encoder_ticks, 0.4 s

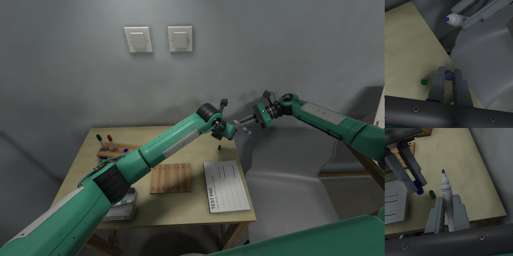R joints 53 61 -66 76 -44 63 -89, 633 -349 867, 14 84 -52, 99 -17 -1, 13. L joints 54 -9 -66 72 -132 68 17, 584 -273 853, 18 -54 -82, -79 -58 20, 13. Torso joints 624. Base. Head -11 46. Camera 135 -19 1416, 68 -14 -72, -20 -98 0
2654,2737,1294,2918,1553,2769,1036,13,2663,1951,1301,2872,549,2822,2242,13,624,0,0,2048,1917,2570

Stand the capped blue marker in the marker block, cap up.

2654,2738,1294,2919,1553,2769,1036,0,2628,1994,1404,2904,650,2731,2158,0,624,0,0,2048,1917,2570
